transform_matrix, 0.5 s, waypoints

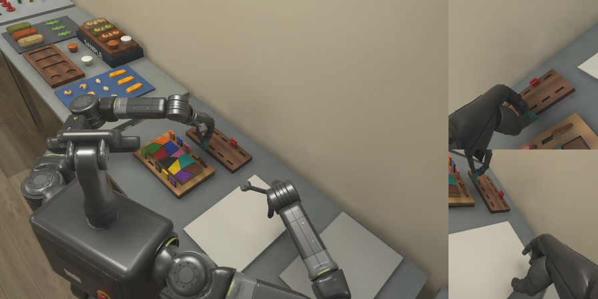R 392 -298 112, 0 1 -100, 98 18 0, 34, tips 15 13 124, 15 81 126, 6 43 74, -10 40 66, -22 39 60. L 547 41 103, 1 0 -100, -95 31 -1, 2, tips 15 -38 124, 24 -55 125, 7 -54 125, -10 -41 58, -21 -40 53. Base. Camera -225 -393 986, 63 28 -73, 47 -88 6
right matrix: -0.177 0.984 -0.003 0.392 0.984 0.177 0.007 -0.298 0.008 -0.001 -1.000 0.112; gripper: 0.034; thumb: 0.015 0.013 0.124; index: 0.015 0.081 0.126; middle: 0.006 0.043 0.074; ring: -0.010 0.040 0.066; little: -0.022 0.039 0.060
left matrix: -0.310 -0.951 0.007 0.547 -0.951 0.310 0.001 0.041 -0.003 -0.006 -1.000 0.103; gripper: 0.002; thumb: 0.015 -0.038 0.124; index: 0.024 -0.055 0.125; middle: 0.007 -0.054 0.125; ring: -0.010 -0.041 0.058; little: -0.021 -0.040 0.053
base: 0.000 0.000 0.000

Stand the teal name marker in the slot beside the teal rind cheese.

right matrix: -0.177 0.984 -0.003 0.393 0.984 0.177 0.007 -0.298 0.008 -0.002 -1.000 0.112; little: -0.021 0.039 0.060
left matrix: -0.310 -0.951 0.002 0.503 -0.951 0.310 -0.003 0.055 0.003 -0.003 -1.000 0.084; gripper: 0.000; thumb: 0.016 -0.048 0.121; index: 0.023 -0.049 0.123; middle: 0.006 -0.049 0.123; ring: -0.010 -0.041 0.057; little: -0.021 -0.040 0.052
